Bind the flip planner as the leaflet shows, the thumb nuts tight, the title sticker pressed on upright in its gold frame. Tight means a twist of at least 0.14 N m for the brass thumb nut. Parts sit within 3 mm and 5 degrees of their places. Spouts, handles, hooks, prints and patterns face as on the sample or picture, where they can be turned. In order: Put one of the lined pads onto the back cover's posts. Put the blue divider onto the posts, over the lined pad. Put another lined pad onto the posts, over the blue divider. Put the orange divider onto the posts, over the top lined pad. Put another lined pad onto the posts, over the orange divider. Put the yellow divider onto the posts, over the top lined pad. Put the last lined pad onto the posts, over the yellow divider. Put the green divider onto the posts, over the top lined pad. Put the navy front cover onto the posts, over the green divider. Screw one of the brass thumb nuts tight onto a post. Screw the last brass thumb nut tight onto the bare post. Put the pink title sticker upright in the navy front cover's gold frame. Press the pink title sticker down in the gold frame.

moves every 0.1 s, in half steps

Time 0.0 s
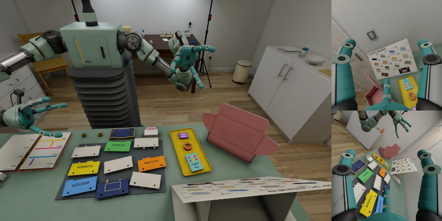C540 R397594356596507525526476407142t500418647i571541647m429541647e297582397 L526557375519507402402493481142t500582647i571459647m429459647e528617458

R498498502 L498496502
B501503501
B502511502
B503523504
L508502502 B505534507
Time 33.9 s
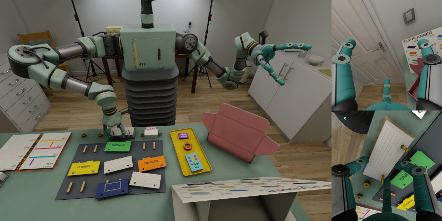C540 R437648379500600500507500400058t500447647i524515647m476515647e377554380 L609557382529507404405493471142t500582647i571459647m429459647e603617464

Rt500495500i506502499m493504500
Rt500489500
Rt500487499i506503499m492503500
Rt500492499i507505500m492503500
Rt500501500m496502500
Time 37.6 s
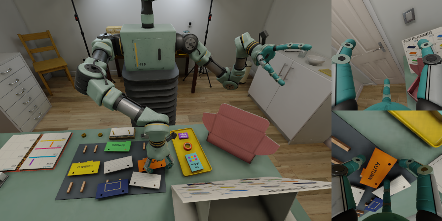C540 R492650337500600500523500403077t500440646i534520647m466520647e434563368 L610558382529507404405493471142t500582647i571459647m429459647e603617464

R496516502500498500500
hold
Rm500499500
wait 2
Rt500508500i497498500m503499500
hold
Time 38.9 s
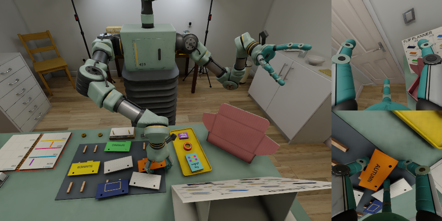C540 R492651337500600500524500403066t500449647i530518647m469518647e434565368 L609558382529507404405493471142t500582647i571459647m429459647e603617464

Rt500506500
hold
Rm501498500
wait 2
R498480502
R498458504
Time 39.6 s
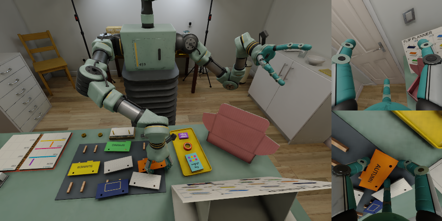C540 R492651337500600500524500403065t500450647i530519648m469519648e434565368 L609558382529507404405493471142t500582647i571459647m429459647e603617464

R494430506
R486420514500502500500
R464432536500504500500
R442456560500508498500
R420480580500510498500
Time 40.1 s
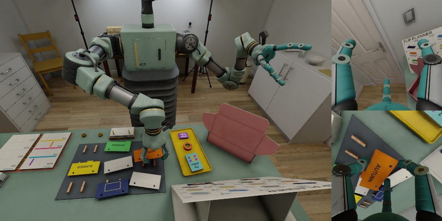C540 R487637343500600499522499402065t500450647i530519648m469519648e425553368 L610558382529507404405493471142t500582647i571459647m429459647e603617464

R410494590500510498500
R406502596500510500500
R406504598500510500500
R408502596500510500500
R408502596500510500500
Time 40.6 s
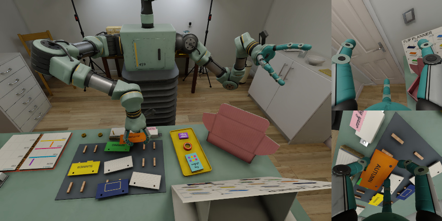C540 R467637364501600498514498401065t500450647i530519648m469519648e404545371 L609557382529507404405493471142t500582647i571459647m429459647e603617464

R410502592500510500500
R416504584500510500500
R436508564
R460512542502504500500
R482510522
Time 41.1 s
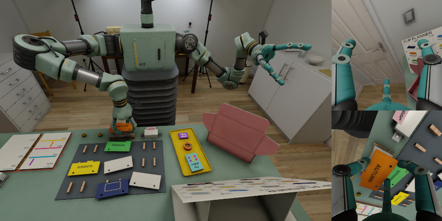C540 R450639380502600498507498400065t500450647i530519648m469519648e389544376 L609557382529507404405493471142t500582647i571459647m429459647e603617464

R492506508
hold
R498498502
hold
R498498502
R498502500498500500500
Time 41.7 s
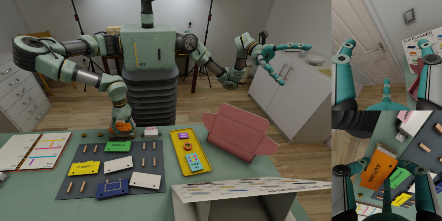C540 R450640381501600498507498400065t500450647i530519648m469519648e389545376 L609557382529507404405493471142t500582647i571459647m429459647e603617464

R496506500498500502500
R496508502
R498510502
R498518502
R498524500
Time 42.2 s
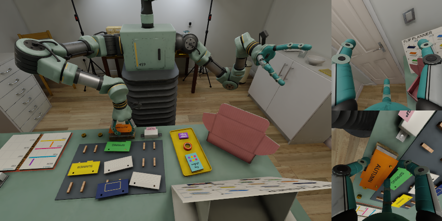C540 R449643381500600498507498400065t500450647i530519648m469519648e390547375 L610558382529507404405493471142t500582647i571459647m429459647e603617464

R498528502
R498524500
R498516500
hold
R498500502
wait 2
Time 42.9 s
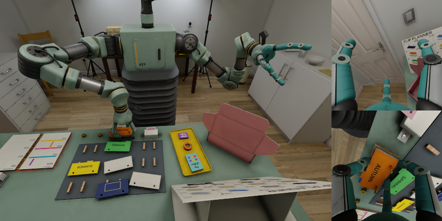C540 R449647381500600498507498400065t500450647i530519648m469519648e390551374 L609557382529507404405493471142t500582647i571459647m429459647e603617464

Rt500493500i503502500m497502500
hold
Rt500493500i504502500m497502500
Rt500494499i502500499m499500499
Rt500496500i502500499m499500499
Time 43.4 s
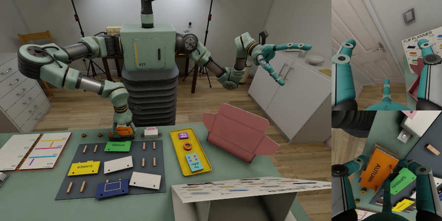C540 R449647381500600498507498400076t500441646i533520648m467520648e390551374 L609557382529507404405493471142t500582647i571459647m429459647e603617464

Rm499499499
hold
Ri500500499
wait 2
R498482500t500501500
R500466496
R500444484498498498500
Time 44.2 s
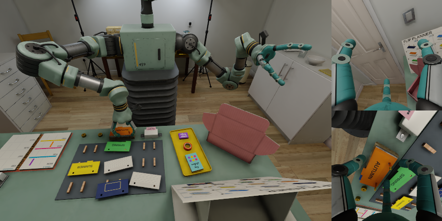C540 R449644380500600498507498400077t500440647i534520647m466520647e390549374 L609557382529507404405493471142t500582647i571459647m429459647e603617464

R500436468500496500500
R500450438500492500500
R502474412500488500500
R502496394500486500500
R502504388500486500500
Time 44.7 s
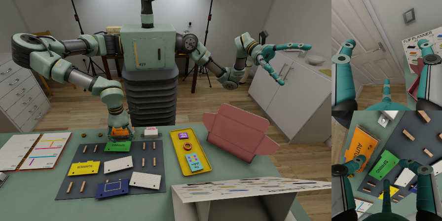C540 R450636363501600498515498401077t500440647i534520647m466520647e388543376 L609558382529507404405493471142t500582647i571459647m429459647e603617464

R502508386500486500500
R502512390502484500500
R502514396502486500500
R502516408502488502500
R502514430500490500500
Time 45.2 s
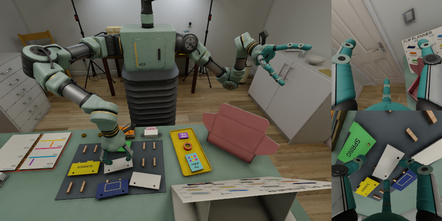C540 R451640339500600500525500403077t500440647i534520647m466520647e395551372 L609558382529507404405493471142t500582647i571459647m429459647e603617464

R500510452
R498504476498496500500
hold
hold
R498496502500500500500
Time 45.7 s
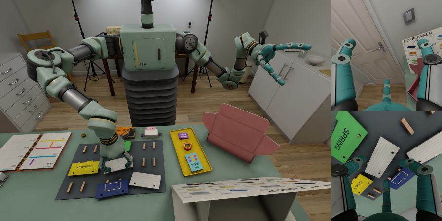C540 R451641334500600500528500404077t500440647i534520647m466520647e397554371 L609557382529507404405493471142t500582647i571459647m429459647e603617464

hold
hold
R498512502
R498526502
R498538504
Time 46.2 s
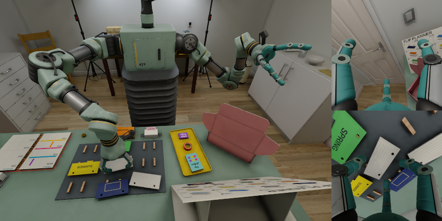C540 R451644334500600500528500404077t500440647i534520647m466520647e398555371 L609557382529507404405493471142t500582647i571459647m429459647e603617464

R500540502
R500536502
R498528502
hold
R496504502
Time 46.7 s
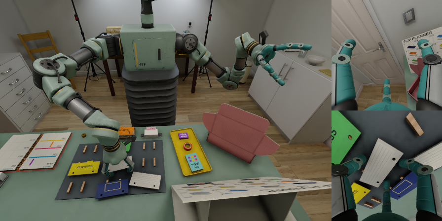C540 R451651334500600500528500404077t500440647i534520647m466520647e399561370 L609558382529507404405493471142t500582647i571459647m429459647e603617464

hold
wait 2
Rt500509500i494496500m507496500
hold
Ri494496500m507496500
Rt500503500i493496500m507496500
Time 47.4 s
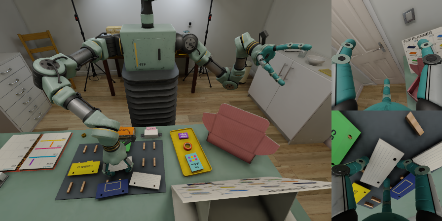C540 R451651334500600500527500404064t500447647i529517647m472517647e399561370 L609557382529507404405493471142t500582647i571459647m429459647e603617464

Rt500505499i494496500m507495499
Rt500507499i494496500m507495499
Rt500509499i494495500
Rt500511499i493494498
Rt500512500i491492497
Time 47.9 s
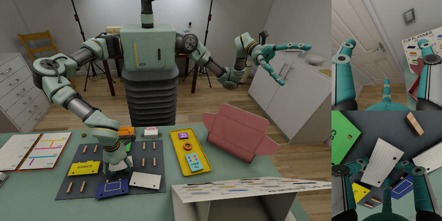C540 R451651334500600500527500404058t500448646i524515648m475517648e399561370 L609557382529507404405493471142t500582647i571459647m429459647e603617464

Rt500513499
hold
hold
R498480502
R498460502
R498434506
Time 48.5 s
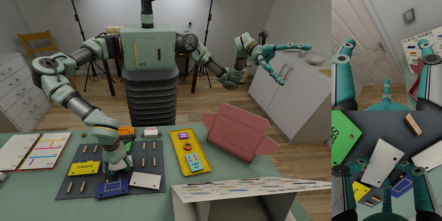C540 R451648334500600500527500404057t500449646i523516648m474517648e398559371 L609558381529507404405493471142t500582647i571459647m429459647e603617464

R496424518500502500500
R492434548500506500500
R486458580500510500500
R482482606498514500500
R479496620498516500500
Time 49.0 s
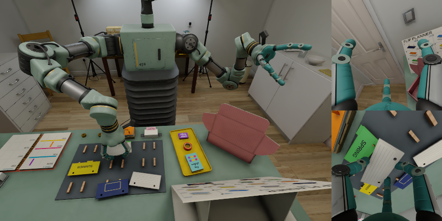C540 R449637346500600499522499403057t500449646i523516648m475517648e391548374 L610557382529507404405493471142t500582647i571459647m429459647e603617464

R479502626500518500500
R479504626500518500500
R481502620500518500500
R482504610500516500500
R486506584500512500500
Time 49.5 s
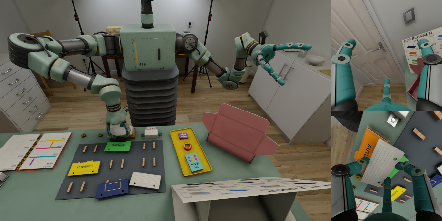C540 R445638373500600498509498400057t500449646i523516648m475517648e385543378 L609557382529507404405493471142t500582647i571459647m429459647e603617464

R490510556500508500500
R494508528
hold
R498500502
hold
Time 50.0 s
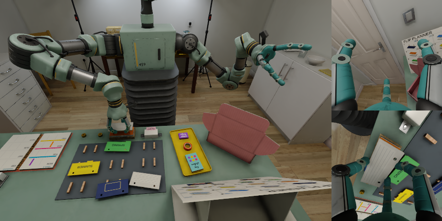C540 R444639381500600498505498400057t500449646i523516648m475517648e385544378 L609557381529507404405493471142t500582647i571459647m429459647e603617464

hold
R498502502
R498506500
R498510500
R498510500500498498500
R498516502
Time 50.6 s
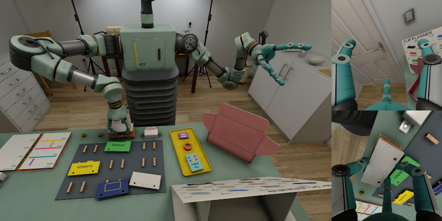C540 R444641380500600498506498400057t500449646i523516648m475517648e385545377 L609557382529507404405493471142t500582647i571459647m429459647e603617464

R498522502
R498526502
R498524502
R498514502
hold
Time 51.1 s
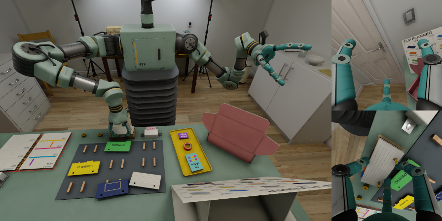C540 R444646380500600498506498400057t500449646i523516648m475517648e385550376 L609558382529507404405493471142t500582647i571459647m429459647e603617464

hold
hold
Rt500487499i507504500m493504500
Rt500484499i506504500
Rt500484498i506504500
Rt500495500i507503500m494503500
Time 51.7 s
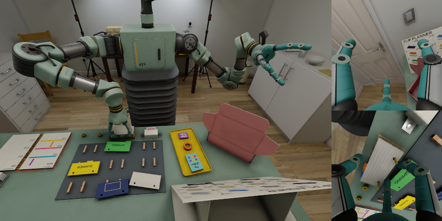C540 R444646380500600498506498400077t500433645i529520648m468520648e385550376 L609557382529507404405493471142t500582647i571459647m429459647e603617464

Rt500503501i505501499m497500499
Rt500506501i504500499
Rt500505501
hold
hold
R498482500t500501500
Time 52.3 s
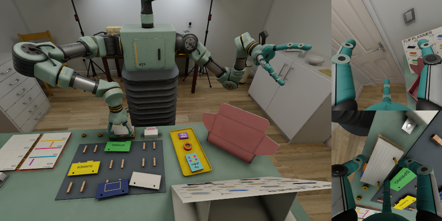C540 R444646380500600498506498400077t500440647i534520647m466520647e385550376 L609557382529507404405493471142t500582647i571459647m429459647e603617464

R496466496
R488446482
R478442466
R460456440
R444478418500498500500e446512528
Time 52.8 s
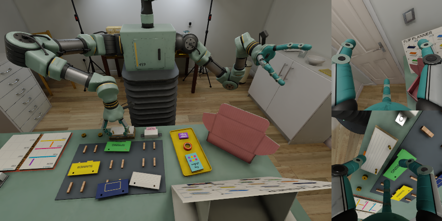C540 R441637374500600498506498400077t500440647i534520647m466520647e380543380 L610557382529507404405493471142t500582647i571459647m429459647e603617464

R434494406e442536526
R432500402e454540520
R432504404500498500500
R434506404
R434510404500498502500
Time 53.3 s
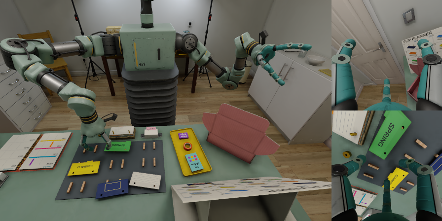C540 R426637352501600499508498400077t500440647i534520647m466520647e370549385 L609557381529507404405493471142t500582647i571459647m429459647e603617464

R436514404500498502500
R438518408502498500500
R446516418
R456512436500498500500
R470508456
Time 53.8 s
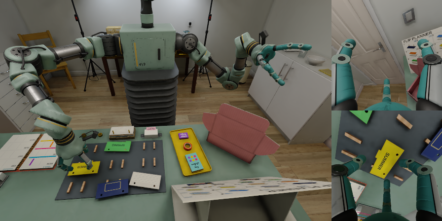C540 R413641332501600500509500400077t500440647i534520647m466520647e371556383 L609557381529507404405493471142t500582647i571459647m429459647e603617464

R484504478
hold
hold
hold
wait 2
R500510502t500499500
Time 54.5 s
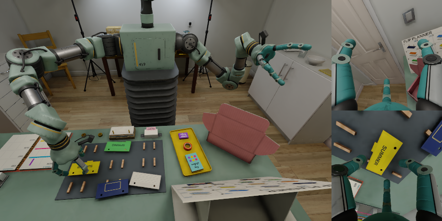C540 R411642329500600500509500400077t500440647i534520647m466520647e372557383 L609557382529507404405493471142t500582647i571459647m429459647e603617464

R500524502
R500536504500498500500
R500538502
R500534502
R500528502
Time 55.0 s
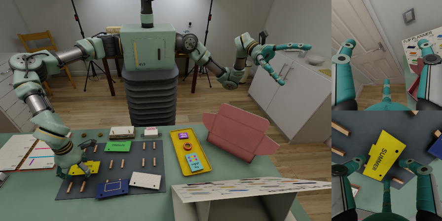C540 R411649329500600500510500401077t500440647i534520647m466520647e373561382 L609557382529507404405493471142t500582647i571459647m429459647e603617464

R498516502
hold
hold
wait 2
Rt500508500i497498500m504498500
Rm503498500
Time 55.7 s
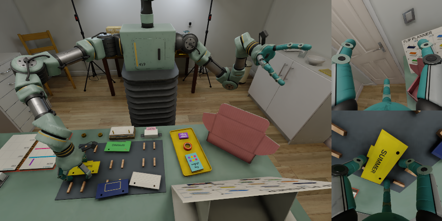C540 R411652329500600500510500401072t500444647i533519647m467519647e373563381 L609557382529507404405493471142t500582647i571459647m429459647e603617464

Rt500508500m503498500
Ri497498500m503498500
Rm503498500
Rt500503500i497498500m503498500
Rt500505500m503497500
Rt500506500
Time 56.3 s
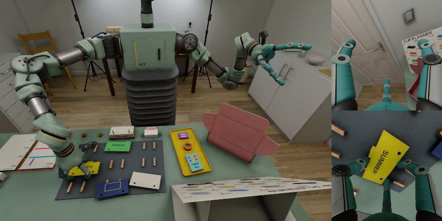C540 R411651329500600500510500401064t500449647i530518647m470518648e373563381 L609557382529507404405493471142t500582647i571459647m429459647e603617464

Rt500507499
Rt500507499i499498500
hold
Rm501497499
R500498504
hold
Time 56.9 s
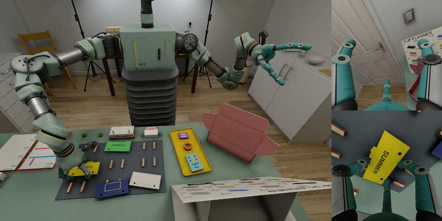C540 R411652329500600500510500401064t500450646i530519648m470519648e373563381 L609557382529507404405493471142t500582647i571459647m429459647e603617464

hold
R498480502
R500458502
R502432506
R506422516
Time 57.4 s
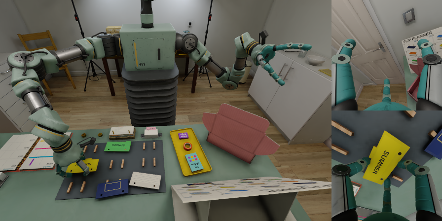C540 R411644329500600500510500401064t500450646i530519648m470519648e372559382 L609557381529507404405493471142t500582647i571459647m429459647e603617464

R520432542
R538454570500502500500e486460514
R552480594e490464512
R560494606500502500500e494474508
R562502612500502500500
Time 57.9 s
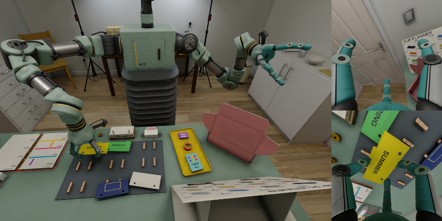C540 R422637347500600499509499400064t500450646i530519648m470519648e369550386 L609557382529507404405493471142t500582647i571459647m429459647e603617464

R562502614
R562502614500502498500
R562502614
R560502610498502500500
R554504600500502500500
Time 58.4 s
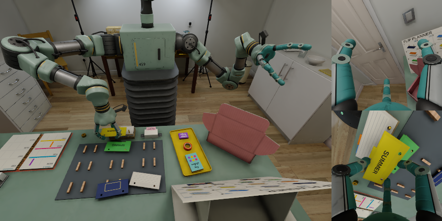C540 R436638372500600498508498400064t500450646i530519648m470519648e372547384 L609557382529507405405493471142t500582647i571459647m429459647e603617464

R540508576
R526514548
R512512524
hold
hold
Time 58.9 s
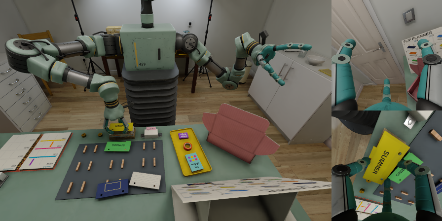C540 R441640381500600498508498400064t500450646i530519648m470519648e378548380 L609557381529507404405493471142t500582647i571459647m429459647e603617464

hold
R498498502
hold
R498504502
R498508500500500498500
R498512502
R498514502
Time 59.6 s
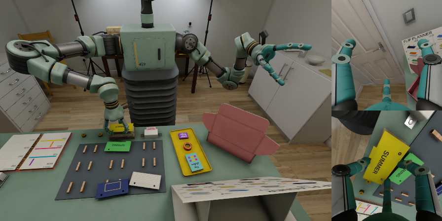C540 R441641381501600498508498400064t500450646i530519648m470519648e378550380 L609557382529507404405493471142t500582647i571459647m429459647e603617464

R498520502
R498524500
R498518500
R498506500498500500500
hold
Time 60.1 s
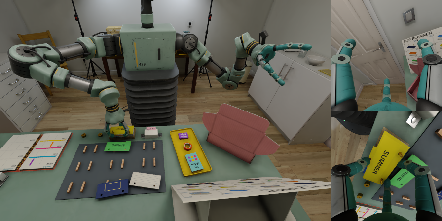C540 R441646380501600498507498400064t500450646i530519648m470519647e378553379 L609557382529507404405493471142t500582647i571459647m429459647e603617464

hold
hold
Rt500493500i503502500m497502500
hold
Rt500493500i503502500m497502500
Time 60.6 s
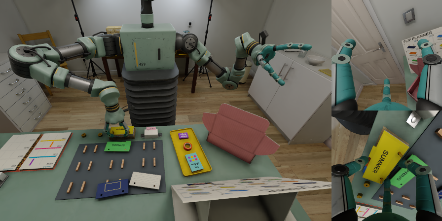C540 R441645380501600498507498400072t500445646i532520648m468520647e378553379 L609557382529507404405493471142t500582647i571459647m429459647e603617464

Rt500494500i503501500m497501500
Rt500496500i502500499m498500499
hold
Ri500499499
hold
Rm500499500
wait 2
R498482500
R500466496
